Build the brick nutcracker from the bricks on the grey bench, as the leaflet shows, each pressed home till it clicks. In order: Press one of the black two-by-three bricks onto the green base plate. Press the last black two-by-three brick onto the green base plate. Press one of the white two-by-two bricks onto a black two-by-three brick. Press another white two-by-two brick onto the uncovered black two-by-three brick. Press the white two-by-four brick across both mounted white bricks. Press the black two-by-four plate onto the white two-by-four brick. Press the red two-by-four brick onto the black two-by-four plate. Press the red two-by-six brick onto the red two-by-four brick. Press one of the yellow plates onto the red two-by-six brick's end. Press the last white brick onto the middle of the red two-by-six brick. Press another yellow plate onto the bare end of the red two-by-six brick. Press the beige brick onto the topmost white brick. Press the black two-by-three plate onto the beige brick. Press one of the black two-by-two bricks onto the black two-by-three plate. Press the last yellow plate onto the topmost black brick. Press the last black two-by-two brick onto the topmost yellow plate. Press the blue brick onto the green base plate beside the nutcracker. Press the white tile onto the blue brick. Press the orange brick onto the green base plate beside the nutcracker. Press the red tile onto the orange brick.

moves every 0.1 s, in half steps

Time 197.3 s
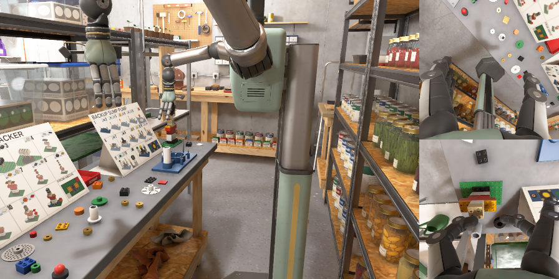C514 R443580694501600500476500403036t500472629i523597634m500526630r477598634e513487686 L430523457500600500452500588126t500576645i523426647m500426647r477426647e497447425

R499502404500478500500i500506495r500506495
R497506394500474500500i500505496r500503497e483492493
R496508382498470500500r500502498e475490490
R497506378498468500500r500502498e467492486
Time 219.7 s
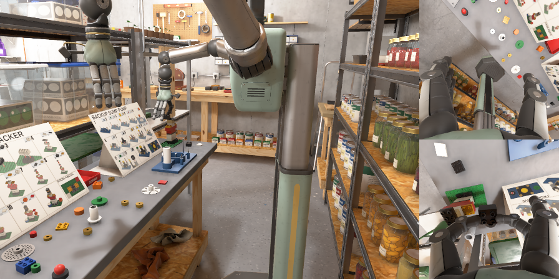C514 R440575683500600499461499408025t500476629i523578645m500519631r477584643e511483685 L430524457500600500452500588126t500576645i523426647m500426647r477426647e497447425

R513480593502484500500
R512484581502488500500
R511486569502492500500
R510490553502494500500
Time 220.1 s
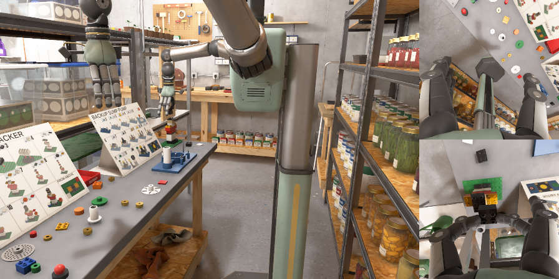C514 R442572700500600499469499405025t500476629i523578645m500519631r477584643e512484686 L430524457500600500452500588126t500576645i523426647m500426647r477426647e497447425

R507496540502494500500e490492495
R504506522
R503510508
R504510500
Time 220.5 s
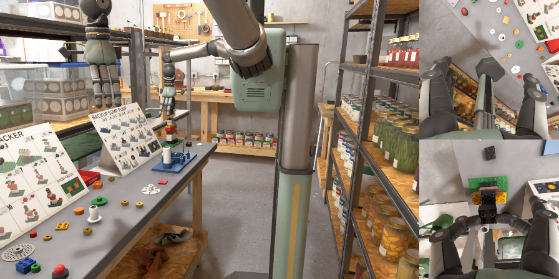C514 R443574705500600499471499404025t500476629i523578645m500519631r477584643e511483685 L430524457500600500452500588126t500576645i523426647m500426647r477426647e497447425

hold
R502500498
hold
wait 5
R502496496
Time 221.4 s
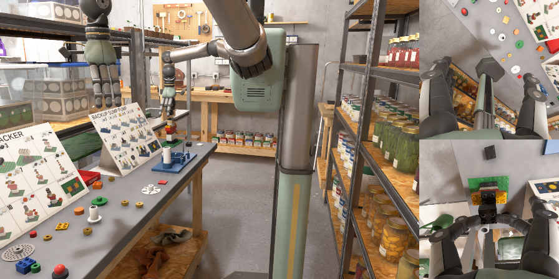C514 R443575705500600499471499404025t500476629i523578645m500519631r477584643e511484686 L430524457500600500452500588126t500576645i523426647m500426647r477426647e497447425

R502496494
hold
hold
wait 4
R506504498
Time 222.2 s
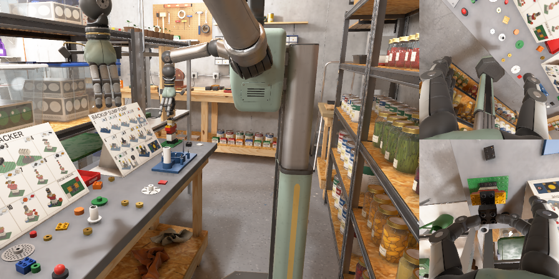C514 R443574704500600499471499404025t500476629i523578645m500519631r477584643e511483686 L430524457500600500452500588126t500576645i523426647m500426647r477426647e497447425

R508512497t500510496m500485492
R506516498
R504516498
R502514498
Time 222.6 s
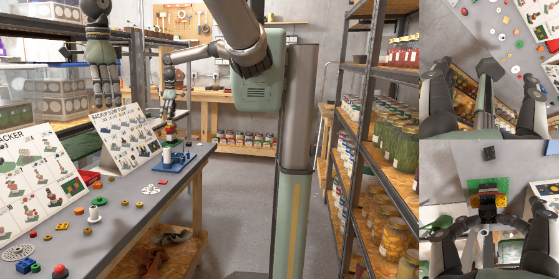C514 R444578704500600499471500404025t500477630i523578645m500519631r477584643e512485686 L430524457500600500452500588126t500576645i523426647m500426647r477426647e497447425

R502510498t500511495m500483491
R502506500t500512493m500481489
R504508500
R504514502t500513494
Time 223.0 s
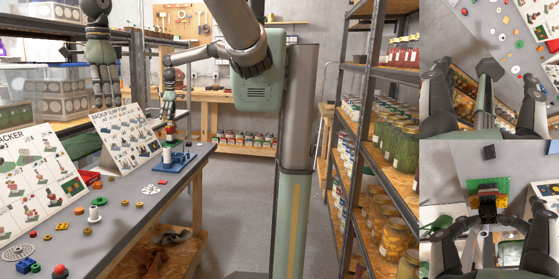C514 R443580704500600500471500404025t500477629i523578645m500519631r477584643e511486686 L430524457500600500452500588126t500576645i523426647m500426647r477426647e497447425

R506518502500502498500t500512494m500480489
R506522504
R508522503498500498500
R508522503
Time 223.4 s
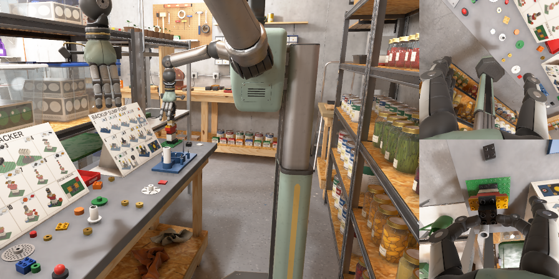C514 R443581704500600500470500405025t500476628i523578645m500519630r477584643e510486686 L430524457500600501452499588126t500576645i523426647m500426647r477426647e496447425

hold
R508520505500500498500
hold
R508518503
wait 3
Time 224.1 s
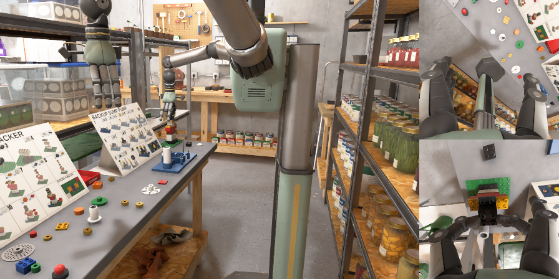C514 R443581704500600499470500405025t500476628i523578645m500519629r477584643e510486686 L430524457500600501452499588126t500576645i523426647m500426647r477426647e496447425

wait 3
R506504502t500509497m500486495
R504494500500500500500t500503499m500495499
R502494500t500500499m500499500
Rt500499499m500501499
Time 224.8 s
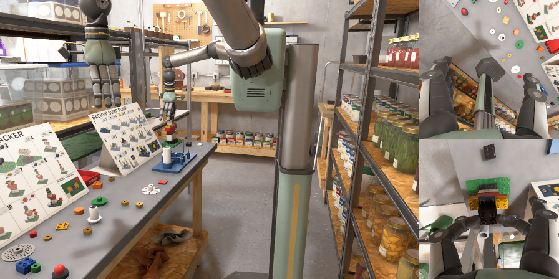C514 R443581704500600499470500405025t500476629i523578645m500519630r477584643e511486686 L430524458500600500452500588126t500576645i523426647m500426647r477426647e497447425

R504494498
R504492498t500498500m500502500
R502484498t500496500i500507496m500505500r500505497
R502474498t500494501i500514492m500508501r500510493
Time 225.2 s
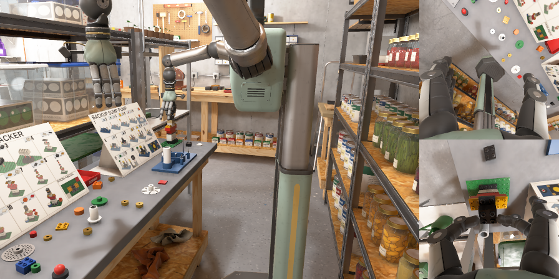C514 R444579704500600499470500405029t500474628i523579645m500521629r477585643e511486686 L430523457500600500452500588126t500576645i523426647m500426647r477426647e497447425

R502464494t500496501i500516491r500514490
R501458486t500501501i500516490m500501501r500513490
R496462466500504500500t500499501i500512491m500503501r500509493
R492470442500506500500t500498500r500506495e496486496
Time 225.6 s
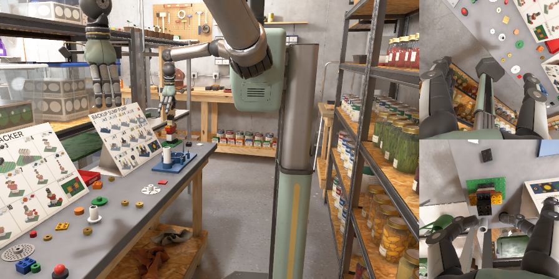C514 R443571700500600499469499405037t500472629i523598633m500526630r477599632e513483686 L430523458500600500452500588126t500576645i523426647m500426647r477426647e497447425

R488478421500508500500i500504496e492484495
R486482409500510500500i500503498
R483486403500510500500
R483488401500510500500i500504496
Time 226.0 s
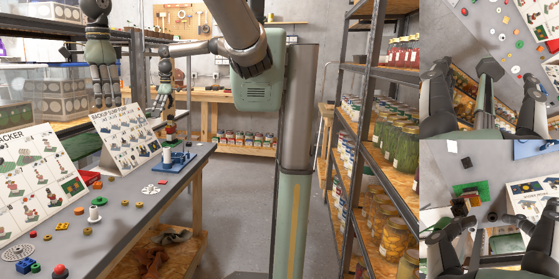C514 R440568684500600500464500407041t500470629i523600632m500528631r477602630e511481685 L430524457500600500452500588126t500576645i523426647m500426647r477426647e497447425

R485490405500510500500
R488490413500510500500e469486484
R489492425498508500500e469482482
R490492437498506500500e471480482
